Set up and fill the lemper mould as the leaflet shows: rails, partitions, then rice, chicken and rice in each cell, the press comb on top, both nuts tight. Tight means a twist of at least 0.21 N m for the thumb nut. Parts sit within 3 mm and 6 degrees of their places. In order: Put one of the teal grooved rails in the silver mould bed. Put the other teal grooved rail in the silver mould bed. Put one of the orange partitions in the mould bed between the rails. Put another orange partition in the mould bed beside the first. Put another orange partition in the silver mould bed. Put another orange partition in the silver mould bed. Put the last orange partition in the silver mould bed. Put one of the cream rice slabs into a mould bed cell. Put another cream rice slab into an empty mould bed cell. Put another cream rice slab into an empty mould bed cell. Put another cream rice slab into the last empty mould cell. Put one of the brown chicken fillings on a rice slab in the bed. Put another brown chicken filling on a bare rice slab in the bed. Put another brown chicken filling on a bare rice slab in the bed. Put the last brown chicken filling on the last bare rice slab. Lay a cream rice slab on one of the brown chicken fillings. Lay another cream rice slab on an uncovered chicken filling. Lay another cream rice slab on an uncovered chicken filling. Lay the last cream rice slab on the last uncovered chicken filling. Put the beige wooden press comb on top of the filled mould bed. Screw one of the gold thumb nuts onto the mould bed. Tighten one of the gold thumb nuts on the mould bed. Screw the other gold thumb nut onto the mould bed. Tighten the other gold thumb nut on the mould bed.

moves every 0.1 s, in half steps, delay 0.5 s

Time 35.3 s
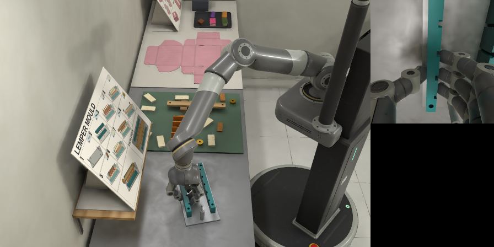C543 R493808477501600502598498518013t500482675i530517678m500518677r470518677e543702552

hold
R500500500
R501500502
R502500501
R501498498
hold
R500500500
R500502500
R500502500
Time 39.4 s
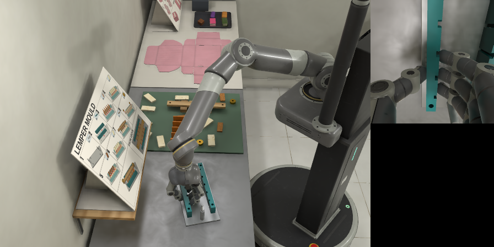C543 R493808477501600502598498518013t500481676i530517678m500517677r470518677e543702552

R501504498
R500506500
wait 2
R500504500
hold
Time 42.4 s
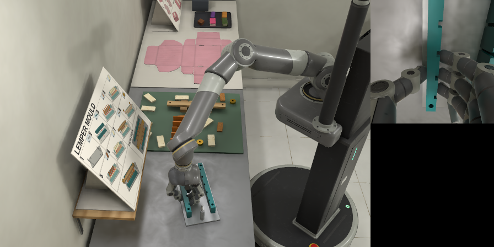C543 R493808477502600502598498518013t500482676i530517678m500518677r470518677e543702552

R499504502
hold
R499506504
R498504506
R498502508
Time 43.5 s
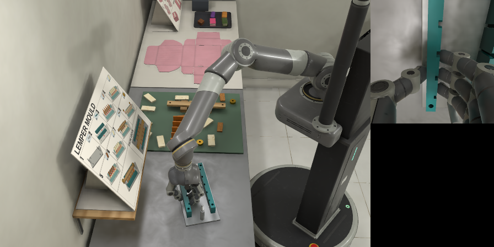C543 R493808477501600502598498518013t500482676i530517678m500517677r470518677e543702552

R500504506
R502502507
R502502509
R502498507
R501500504
R501502502
R501504502
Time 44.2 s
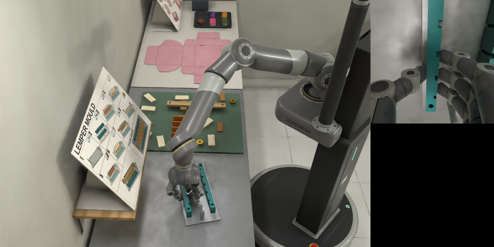C543 R493808477501600502598498518013t500482676i530517678m500517677r470518677e543702552

hold
R499506502i500488495r500489495
R501506502
R503502503
R505502504
R504500501
R504498501
R504500501
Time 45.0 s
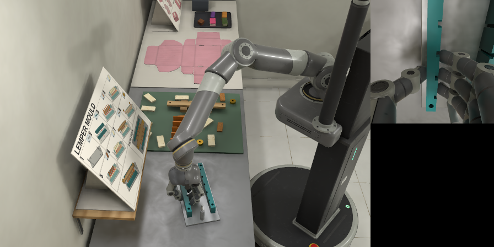C543 R493808477501600502598498518013t500481676i530516678m500517677r470518677e543702552

R502502501
R502504501
R502506501
hold
R502504499
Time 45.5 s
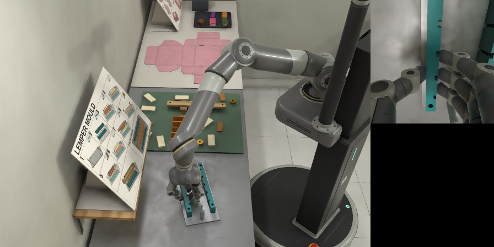C543 R493808477501600502598499518013t500481676i530516678m500517677r470517677e543702552

R504502495
hold
R503500497
R501498496
R501500498
R500502500
R500504500
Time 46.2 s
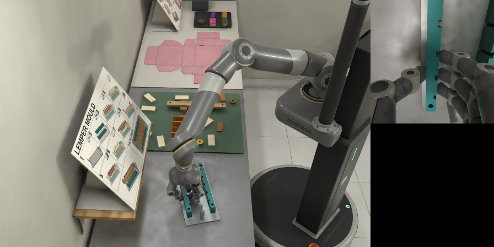C543 R493808477501600502598498518013t500481676i530516678m500517677r470517677e543702552

hold
R501504498
R499502496
R499502498
R498502499
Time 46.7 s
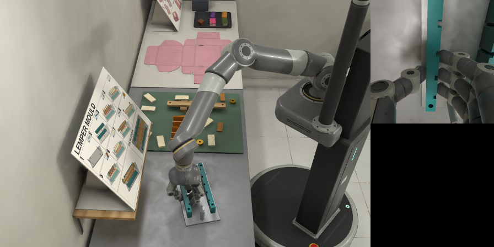C543 R493808477501600502598498518013t500481676i530516678m500517677r470517677e543702552

R499502502
R499504502
hold
R498504499
R494502498
R494502498
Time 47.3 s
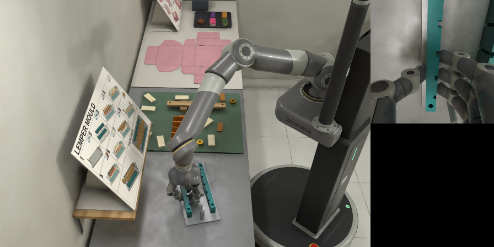C543 R493808477502600502598498518013t500481676i530517678m500517677r470517677e543702552

R495500496
R492498498
R496500501
R499502504
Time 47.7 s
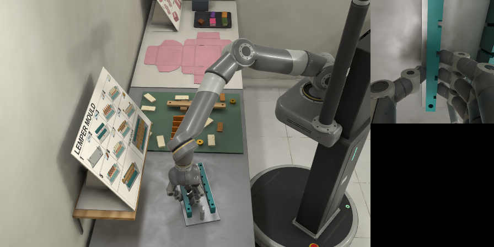C543 R493808477502600502598498518013t500481676i530517678m500517677r470517677e543702551

hold
R498504501
hold
R496502501
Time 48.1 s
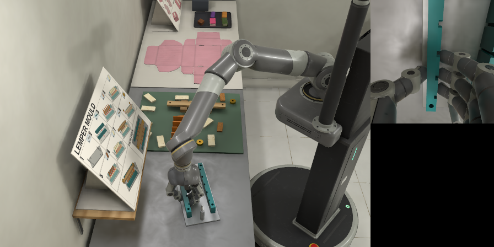C543 R493808477502600502598498518013t500482676i530517678m500518677r470518677e543702551

R495500503
R497502503
R499502502
R499504502
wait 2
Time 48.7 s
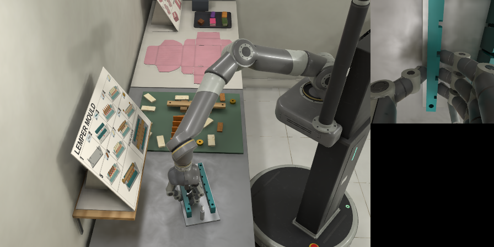C543 R493808477502600502598498518013t500482676i530517678m500518677r470518677e543702552

R497504503
R494502505
R493500504
R490498505
R496500505
R499502504
R499502504
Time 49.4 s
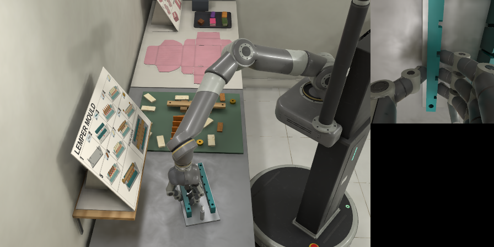C543 R493808477502600502598498518013t500482676i530517678m500518677r470518677e543702552

R499504502
hold
R499502504
R498500508
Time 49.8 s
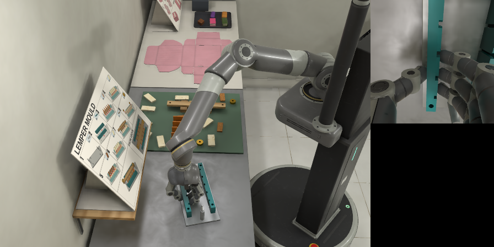C543 R493808477502600502598498518013t500482676i530517678m500518677r470518677e543702552

R499502504
hold
R499504502
Rt500517493i500488496m500491497r500489497
R499506502
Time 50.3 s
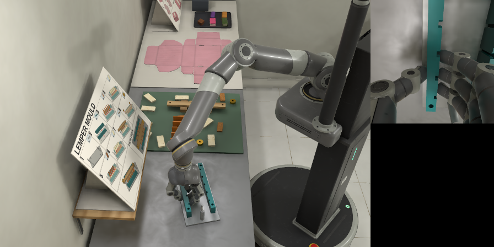C543 R493808477502600502598498518013t500482676i530517678m500518677r470518677e543702552

R499504504
R498502506
R498502508
R497500510
R498498508
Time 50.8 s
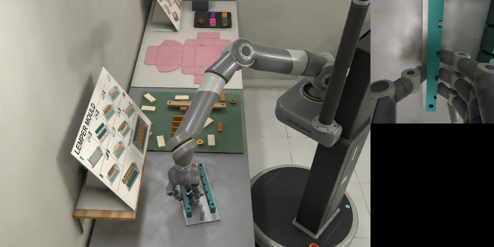C543 R493808477501600502598498518013t500482676i530517678m500518677r470518677e543702552

R499500504
R499502502
R499504502
hold
R499506502
R501504504
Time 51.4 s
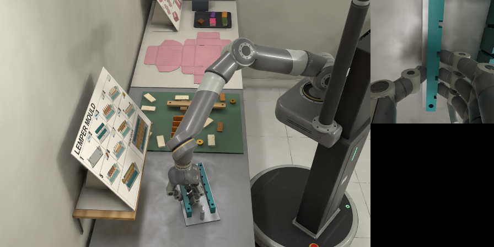C543 R493808477502600501598498518013t500482676i530517678m500518677r470518678e543702552

R502502507
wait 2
R500500506t500515493i500490496m500492497r500490496
Rt500507497i500495498m500496499r500496498
R500498506t500499500i500501500m500501500r500501500
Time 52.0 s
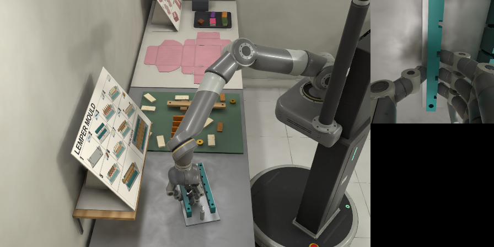C543 R493808477501600501598498518013t500482676i530517678m500518677r470518678e543702552

R500494506t500499500i500502500m500502500r500502500
R501490504t500498500i500503500m500503500r500503500
R501484502t500497500i500504500m500504500r500504500
R500478500t500490500i500509500m500510500r500509500
R500472500t500489499m500508500
R499454502t500492499
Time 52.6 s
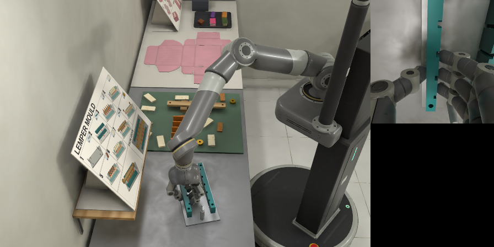C543 R493808478502600502598498518015t500480676i530518678m500518678r470519678e543701552

R501436504t500497500i500503500
R502428515
R500436527
R499464533
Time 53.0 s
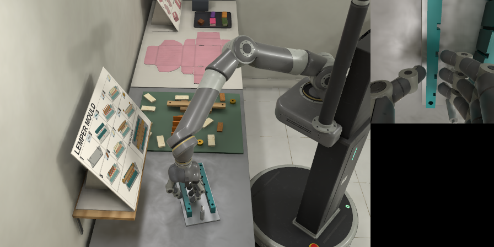C543 R493804478502600502598498518031t500473676i530525678m500526678r470526678e544699553

R499494531
R501506519
hold
hold
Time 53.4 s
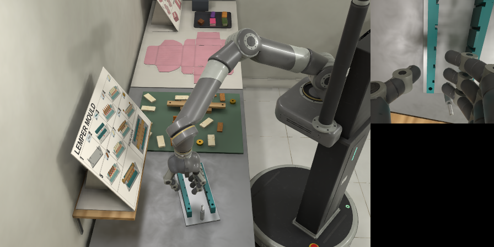C543 R493791481501600502598498518036t500469676i530528678m500528678r470529678e548690557

hold
Rt500499500i500501500m500501501r500501501
Rt500491503i500514503m500509503r500515504
Rt500471507i500545503m500529506r500544504
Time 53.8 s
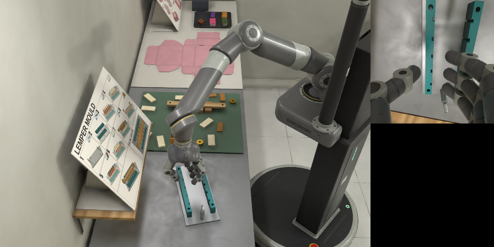C543 R493789486501600501598498518036t500469676i530528678m500528678r470529678e548688560

Rt500451503i500577491m500543503r500576490
Rt500447497i500573483m500552497r500572482
Rt500463495i500548481r500548481
Ri500519489m500521495r500522487
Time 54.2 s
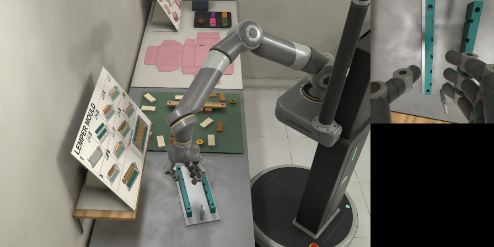C543 R493789486502600502598498518039t500468676i530531679m500530679r470532679e548688560

Rt500489497i500512490r500514490
Ri500510492r500510492
R502498501t500501499i500508493m500496500
R500494506t500512499m500488500
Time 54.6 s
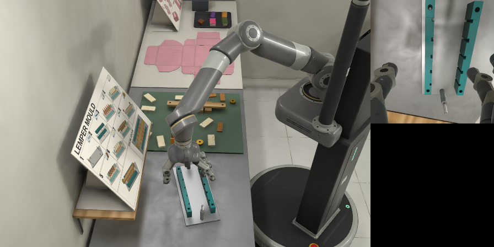C543 R493789486502600502598498518143t500417679i530611668m500583680r470610668e548688560

R499490516m500488500
R500490542500508500500t500508498m500489499
R501494567500518500500t500507499m500489500
R502496592499532498500t500507500m500489500e511474570
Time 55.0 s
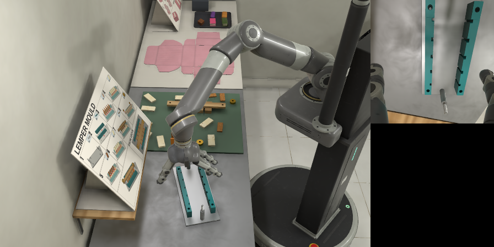C543 R493788486502600502598498518152t500410677i530624657m500587678r470624657e548688560

R501496611499548498500t500507500m500488500e518470580
R500498621499562496500t500508500m500489500e525468578
R501498623499570496500t500508500m500489500e531468574
R501498623499576496500t500508500m500488500e535468571
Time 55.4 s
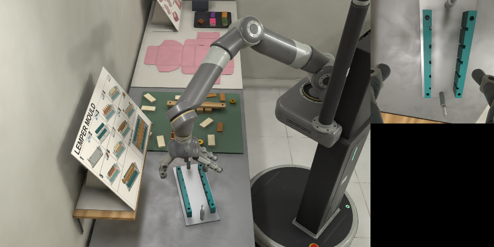C543 R493787494501600502599498512130t500421676i530621660m500573678r470625657e550684566

R501500623499580496500t500508500m500488500e537470565
R501500623499584498500t500509500m500488500e541472560
R501502623499584498500t500509500m500488500
R503506624499580498500t500510500m500488500
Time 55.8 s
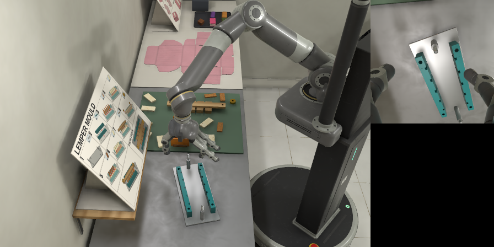C543 R494787520504600499594496467107t500429676i530621660m500560678r470625657e556677583

R503508624499576498500t500510500m500488500
R501514623498568499500t500510500m500488500
R501518619498560499500t500509500m500488500
R502522601498546499500t500511500m500488500
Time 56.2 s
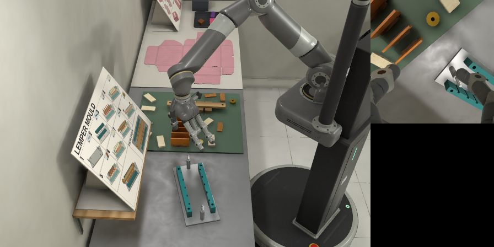C543 R494787547504600495556494418085t500438676i530621660m500546678r470625657e565671597

R502526580498530499500t500512500m500488500
R501528552500514500500t500512500m500488500
R500524529502504501500t500512500m500494500
R501514511t500513500m500494500
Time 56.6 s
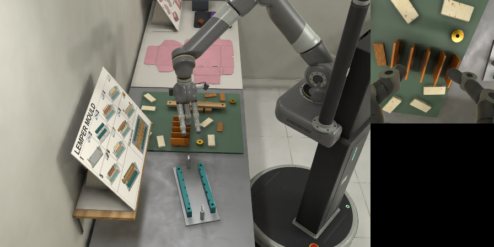C543 R495790574501600492506492401060t500449676i530621660m500532678r470625657e572668607

R501504502t500513500m500497500
Rt500514500
Rt500514499
Rt500505498i500503497m500493497r500499501
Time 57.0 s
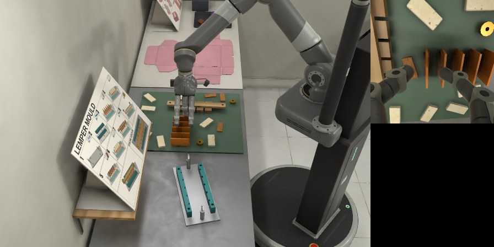C543 R495795587500600491491491401034t500461677i530621660m500519678r470625657e573670612

Rt500504500i500504497m500500499r500500499
R500512500499498502500t500504499i500503497m500494498r500499501
R500526500499494502500t500510497i500499500m500489496r500496503
R500532500t500501500i500502498m500500501r500502498
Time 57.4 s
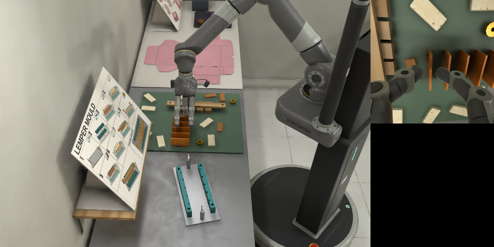C543 R495796587500600492492492401017t500476676i530621660m500516678r470625657e573670612

R500528500t500500501m500506502
R500522500
R502518501
hold
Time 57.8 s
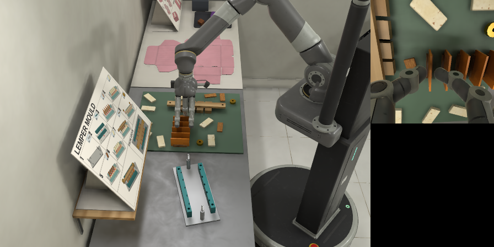C543 R495799587499600491494491401005t500482675i530622659m500510676r470622660e572671612

R500502500
hold
hold
Rt500505500m500496500
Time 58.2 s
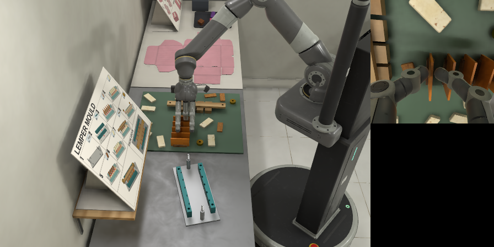C543 R495804587500600491494491401010t500482676i530624657m500515678r470624657e570674613

hold
Rt500505500m500495500
Rt500506500m500495500
Rt500505500m500495500
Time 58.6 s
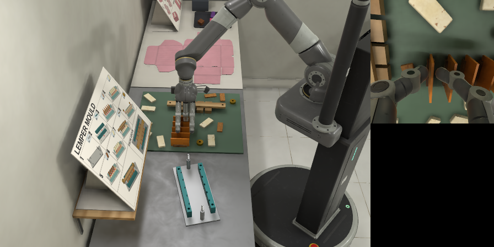C543 R495805587499600491494491401010t500482676i530624657m500515678r470624657e570674613

Rt500502499i500499501m500497499
Rt500504497i500493506m500492496r500494505
Rr500493506
R500494500t500507497i500492506m500491496r500493506
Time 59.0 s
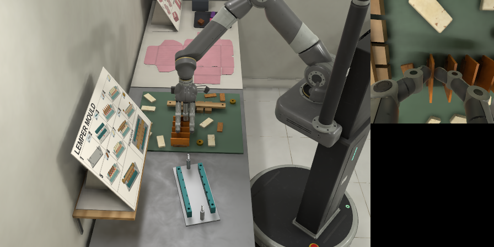C543 R495805587499600491494491401002t500487676i530624657m500512678r470624657e570674613

R500484500t500507498i500492506m500492497r500492506
R501464498i500492506r500492506
R502444494t500506498i500492505r500492506
R504432472i500492505r500492505
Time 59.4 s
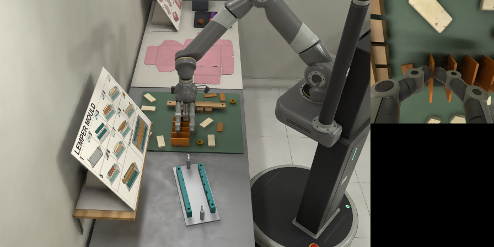C543 R495804587499600491494491401000t500487676i530619662m500510678r470619662e570674613

R509432434499498498500i500493504
R514442404499496496500i500492504
R516456388501494496500r500496502
R516468382501492496500r500495503
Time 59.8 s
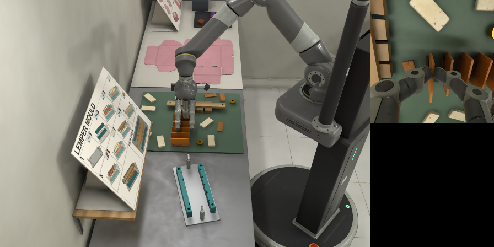C543 R495795586499600492494491401000t500488676i530609669m500511678r470611668e573670612

R517476378499492496500
R517482378499492496500
R517486378499490496500
R518492376499490496500
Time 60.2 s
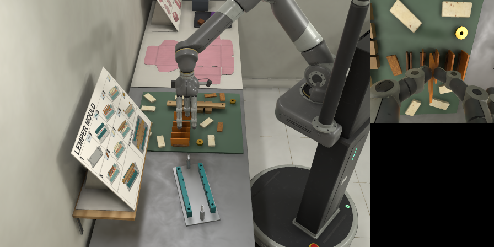C543 R498784568501600491497491400000t500488676i530601673m500511678r470605671e576663603

R517496378499490496500
R517502378499490496500
R517504378499490496500
R517508378499490496500
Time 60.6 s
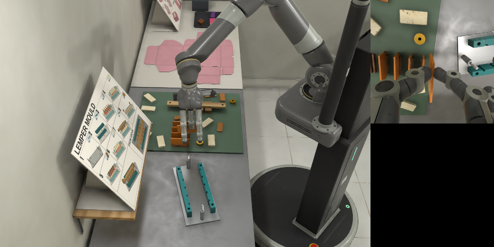C543 R501780541505600492503492400000t500488676i530600673m500511678r470601674e571663591

R518510376499492496500
R517514378499492496500
R517520378499492498500
R516524390499494498500
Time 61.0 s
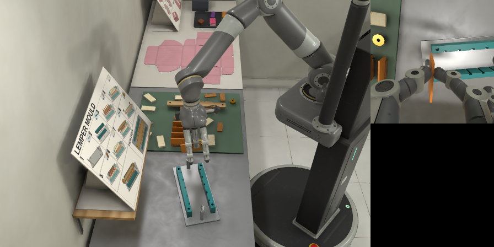C543 R505780513509599493510492401000t500488676i530600673m500511678r470601674e564667578

R514528410
R510528436499498502500e483534459
R507526462e488526478
R503520484e493514490
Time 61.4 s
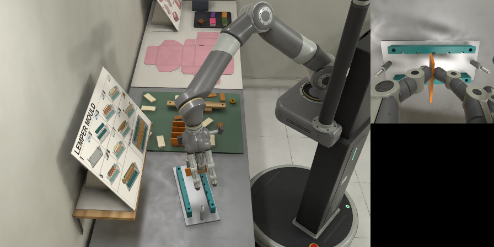C543 R509783486513599493516491402000t500488676i530600673m500511678r470601674e556676562

R499510496e497506497
hold
hold
hold
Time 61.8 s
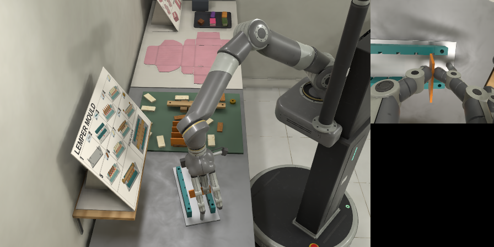C543 R511789471514599494518492402000t500488676i530600673m500511678r470601674e553684551

hold
R499506504498500499500
R497512503496500501500
R495516503
R496516501
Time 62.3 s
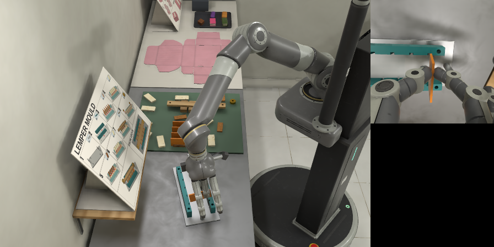C543 R511791470513599494518491402000t500488676i530600673m500511678r470601674e552685551

R496516499
R498516499
R504522501498500508500
R508528502496500513500
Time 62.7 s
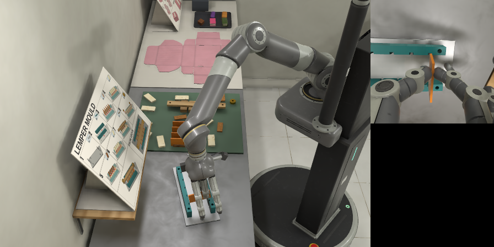C543 R510793471513599492518490402000t500488676i530600673m500511678r470601674e551686552

R510530503495500515500
R510530503498500514500
R506522502499500510500
R502512501499500504500
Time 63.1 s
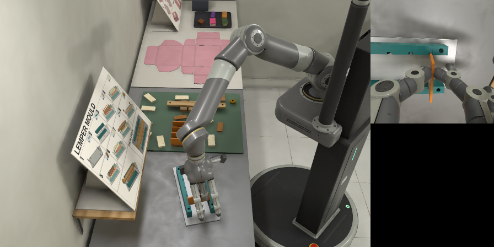C543 R510797471511599492518490402000t500488676i530600673m500511678r470601674e551687552

R500506500
hold
hold
hold
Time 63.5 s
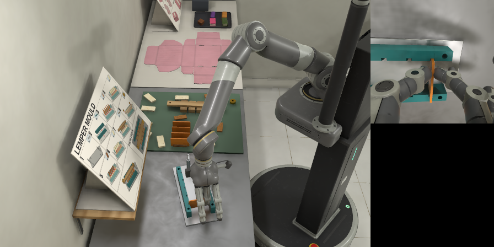C543 R511804471501599490519490402000t500488676i530600673m500511678r470601674e552685552

Rt500503499m500495498
R500496500t500501500m500499500
R500494500t500498500m500502500
R499492502t500497500m500503500
R499490502t500496500m500504500
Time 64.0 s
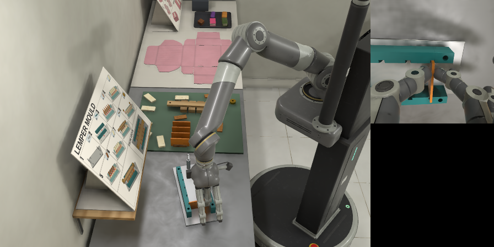C543 R511804471501599489519489402000t500488676i530600673m500511678r470601674e552685552

R502488501t500496500
R502482499i500510494m500502500r500510494
R501476504i500514492r500516490
R496466522i500515491r500516489
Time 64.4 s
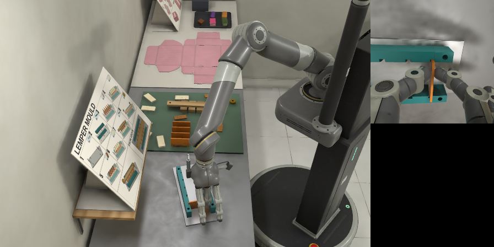C543 R511803471501599489519489402004t500486676i530600673m500513678r470601674e552684552

R490458543i500512492r500514490
R482460574500504500500i500511492r500509492
R479468600501506498500i500509493r500507494
R477478614501508498500
